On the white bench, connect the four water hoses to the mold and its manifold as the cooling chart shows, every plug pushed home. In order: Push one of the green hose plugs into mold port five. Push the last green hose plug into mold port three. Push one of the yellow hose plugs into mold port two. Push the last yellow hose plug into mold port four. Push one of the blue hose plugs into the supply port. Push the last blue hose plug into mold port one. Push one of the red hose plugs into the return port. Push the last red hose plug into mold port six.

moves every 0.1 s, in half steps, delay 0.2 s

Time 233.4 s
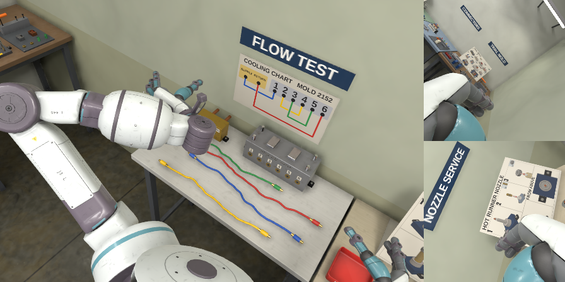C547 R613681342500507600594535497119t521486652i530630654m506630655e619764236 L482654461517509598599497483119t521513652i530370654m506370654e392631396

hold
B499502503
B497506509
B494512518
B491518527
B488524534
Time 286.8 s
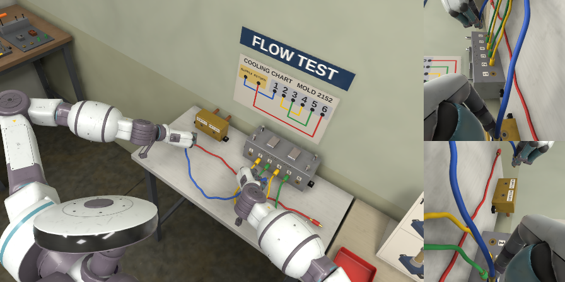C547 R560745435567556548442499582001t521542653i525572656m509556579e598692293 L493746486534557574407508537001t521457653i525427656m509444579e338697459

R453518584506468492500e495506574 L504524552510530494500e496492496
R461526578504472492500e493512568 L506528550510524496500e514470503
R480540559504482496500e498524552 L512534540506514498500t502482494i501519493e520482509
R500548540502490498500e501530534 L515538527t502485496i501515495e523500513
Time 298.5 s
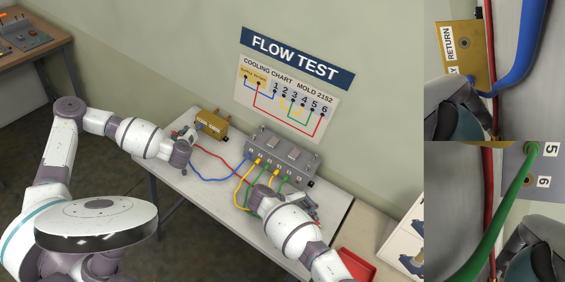C547 R613764400571548449561493579004t520541653i523576656m508554593e598702305 L478765504445548568425507434003t520459654i523424656m509446593e379712474

Rt503515495i503482494m500499496 Lt503480494i504524492m500501496
Rt503521493i504477491 Lt504477493i505526491
R502502498m500500496 L500502500m500500496
R500494498500498502500i504477491m500500496 L500494500m500500496
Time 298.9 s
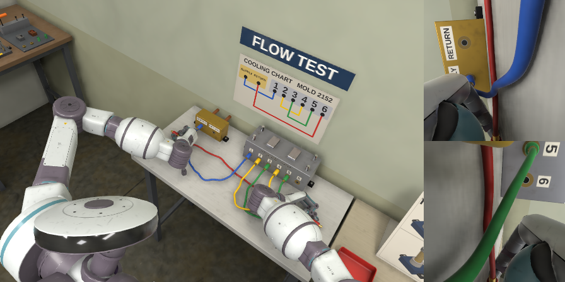C547 R613764400571548449561493579001t520543653i524574656m508554591e598702305 L478765504445548568425507434001t520457653i524426656m509446590e379712474

R500474498500494502500t503520493i504478492m500500496 L498486496498504502500t503479493m500500496
R498448496500488500500t502515496i503484495m500500496e501474468 L494470488498508502500m500500496
R490438490502480502500t501509497i501490497m500500496 L487458478500512500500t503480494i500522492m500500496
R481444483504472508500i501489497m500500496 L481462467500518500500t503486496i499516495m500500496
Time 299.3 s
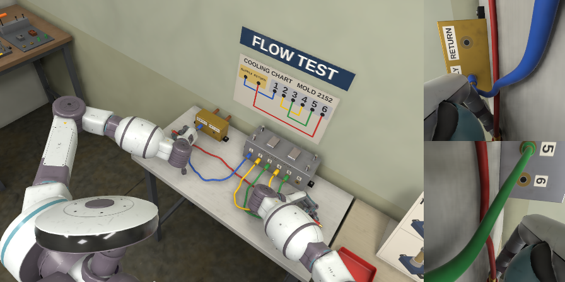C547 R614760400573549451558494581000t521543653i524573655m508554586e598699300 L478763504446548569424506436000t520457653i528427656m509446585e377710474

R477458477504468510500t501511497i501488496m500500496 L476472461500524500500t502488497i499514496m500500496
R475470475504466512500t501513496i502486495e494492404 L476472461498526500500m500499497
R473478475504466512500t502515496i503484495m500501498e492502400 L479474465496526498500t502485496i502517495e431486479
R471480475505466514500t502518495i503483494m500501498e490514398 L481474469494528498500t503483495i503518494m500498499
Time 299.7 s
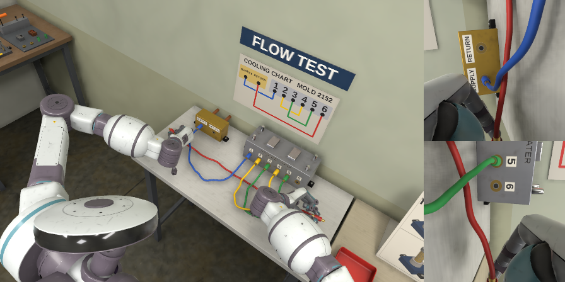C547 R610749397579553469540494591001t521542653i524573655m509554581e598696282 L474755497457548576415506448001t520459654i524427656m509446580e364708471

R473480475505466514500t502520494i503481494m500502498e484512403 L483472471490530498500t503480494i503520493
R475482477504464512500t502521493i503479492 L487476473486530497500t503478493i504521492
R475484483504464512500 L489476478484530497500t503476492i504523491
R478486491504464510500i504478492 L493474480482532497500
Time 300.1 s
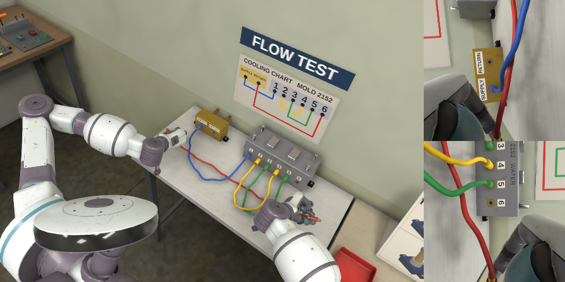C547 R604745393579561491516494598001t521543653i524573656m509556579e595699261 L471750490474553581406505467002t520459654i524428656m509444579e348706465

R480490499506464508500 L499478482484534497500
R482494505506464506500 L509482486488534496500
R484498513506464504500 L520488491492534496500
R487500523508462502500 L532494497496536496500e475500487
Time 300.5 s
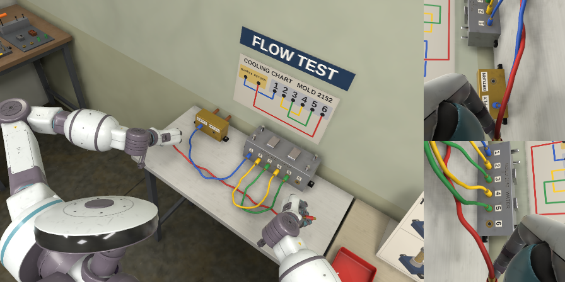C547 R598743392574566513490491599001t521543653i524573656m509556578e591704247 L471745486494562578401504490002t520459654i524429656m509444579e334706458

R489504530510462498500 L542498500500536494500e488498494
R489508536510464496500 L550502504504536494500e502498502
R492512544508464496500 L556510508506536496500
R494514552510464494500 L563514512510534494500
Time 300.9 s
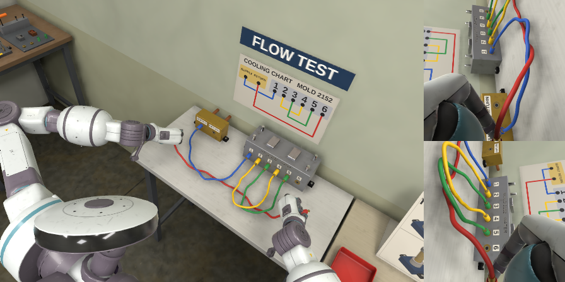C547 R595743398568564536464486592001t521543653i525573656m509556578e589706242 L480744484516563576401507515002t520459654i524429656m509444579e332706456

R498518558512466492500 L567518513512534494500
R498518560512466490500 L569516513512534494500
R496520558512464490500 L569518513512534494500
R496522560512466492500e514462551 L569522515512532494500
